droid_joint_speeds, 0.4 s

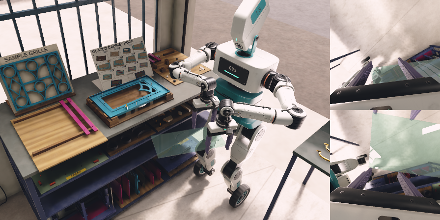R joints 84 1 -74 85 83 -104 18, 417 66 128, 0 3 -100, 90 -43 -2, 95. L joints 96 45 -88 91 96 -96 -69, 497 236 134, -2 -2 -100, 90 -43 -1, 95. Torso joints 372. Base. Camera 1357 787 1123, -53 -58 -61, -76 65 4

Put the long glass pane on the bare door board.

[0.00, 0.00, 0.00, 0.00, 0.00, 0.00, 0.00, 0.26, 0.00, 0.00, 0.00, 0.00, 0.00, 0.00, 0.00, 0.26, 0.000, 0.027, 0.000, 0.000]
